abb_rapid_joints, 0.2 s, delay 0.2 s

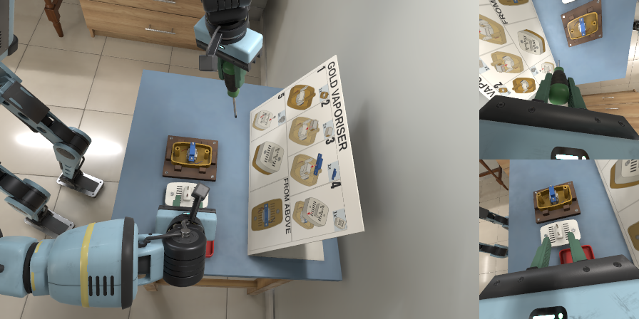R joints 97 13 -72 45 -69 81 -88, 602 -35 82, -26 65 -71, 93 37 0, 34. L joints 124 28 -82 86 82 -104 136, 585 174 277, 16 15 -98, -97 18 -14, 29. Torso joints 398. Camera 689 -266 758, -3 49 -87, 91 38 18
T_ROB_R: MoveAbsJ [96.9,12.7,-72.1,44.5,-68.6,80.7,-88.1], vmax, fine, tool0;
T_ROB_R: g_MoveTo 33.6;
T_ROB_L: MoveAbsJ [123.7,28.5,-81.8,86.5,82.0,-103.6,136.1], vmax, fine, tool0;
T_ROB_L: g_MoveTo 28.8;
Set_torso [397.9];

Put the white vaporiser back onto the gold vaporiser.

T_ROB_R: MoveAbsJ [94.7,11.0,-72.9,44.9,-69.7,77.7,-87.8], vmax, fine, tool0;
T_ROB_L: g_MoveTo 0.4;
